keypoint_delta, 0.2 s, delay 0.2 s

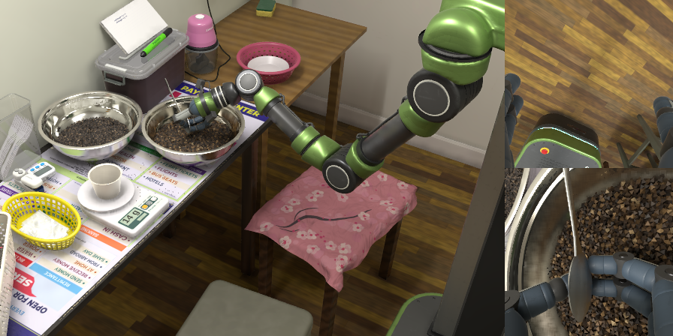R -176 1064 1494, -58 79 21, 74 41 53, 0, tips 0 -7 127, 12 7 130, -12 6 129. L 456 1235 375, -3 100 -2, -100 -2 8, 126, tips 0 75 145, 12 -74 147, -12 -74 147. Camera 1881, 1 63 78, 100 -1 0

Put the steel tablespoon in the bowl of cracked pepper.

R504540510495495500502500504t500505497i500496498m500496498 L500500500500500500500501500
